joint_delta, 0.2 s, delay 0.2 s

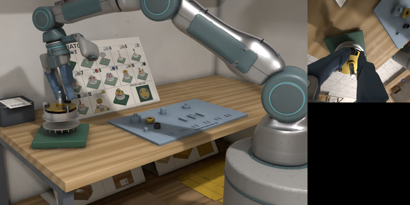R joints -27 51 54 1 89 -88, 617 297 136, -22 -10 -97, -88 -40 24, 23. Torso joints 107. Base. Camera -422 889 460, 71 -65 -28, -68 -74 1

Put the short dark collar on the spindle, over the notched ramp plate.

R521399662495418479502 B500500500
